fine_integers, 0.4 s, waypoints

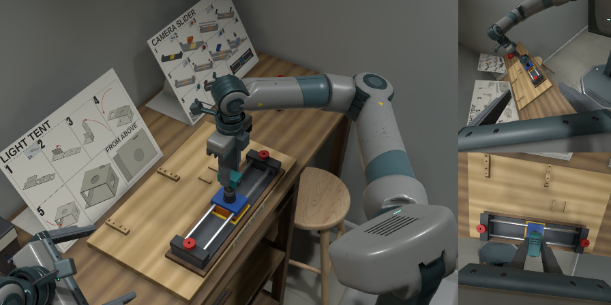R 503 -431 961, 0 0 -100, -12 -99 0, 31. L 528 17 1153, -8 -78 -62, -81 41 -41, 128. Base. Camera 92 439 1983, 31 -65 -70, -90 -43 0
50251,-43122,96121,31318,-1840,-33,3106,52840,1661,115269,10912,-22223,10109,12800,0,0,0

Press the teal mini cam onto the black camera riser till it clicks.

50260,-43031,94992,31319,-1836,-27,32,52811,1657,115283,10906,-22224,10127,12800,44,1,0
